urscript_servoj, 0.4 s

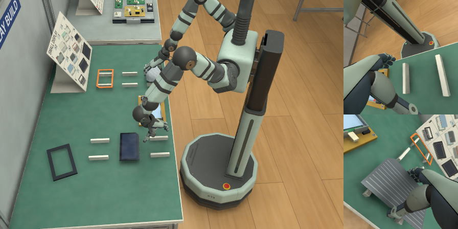R joints 137 -10 26 115 12 7 1, 463 -23 852, -13 -5 -99, 93 34 -14, 81, tips 4 9 106, 19 108 92, 3 107 94, -11 108 90. L joints 148 31 -36 105 -9 -59 -160, 315 437 876, 8 12 -99, 51 85 14, 81, tips 12 27 93, 18 -106 93, 3 -107 95, -10 -107 91. Torso joints 671. Base. Camera 17 1337 2004, 17 -67 -72, -96 -29 4
servoj([2.3979, -0.1729, 0.4510, 2.0044, 0.2099, 0.1231, 0.0244]) # right
rq_move(0) # right
set_thumb([0.004, 0.009, 0.106]) # right
set_index([0.019, 0.108, 0.092]) # right
set_middle([0.003, 0.107, 0.094]) # right
set_ring([-0.011, 0.108, 0.090]) # right
servoj([2.5870, 0.5355, -0.6269, 1.8409, -0.1559, -1.0330, -2.7896]) # left
rq_move(0) # left
set_thumb([0.012, 0.027, 0.093]) # left
set_index([0.018, -0.106, 0.093]) # left
set_middle([0.003, -0.107, 0.095]) # left
set_ring([-0.010, -0.107, 0.091]) # left
set_torso([0.671])
set_base([0.000, 0.000, 0.0000])

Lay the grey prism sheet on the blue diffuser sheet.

servoj([2.4148, -0.1908, 0.4891, 2.0399, 0.3350, 0.1270, 0.2727]) # right
rq_move(30) # right
set_thumb([0.005, 0.014, 0.106]) # right
set_index([0.018, 0.105, 0.093]) # right
set_ring([-0.011, 0.107, 0.091]) # right
set_index([0.017, -0.106, 0.093]) # left
set_middle([0.003, -0.107, 0.094]) # left
set_ring([-0.011, -0.106, 0.091]) # left
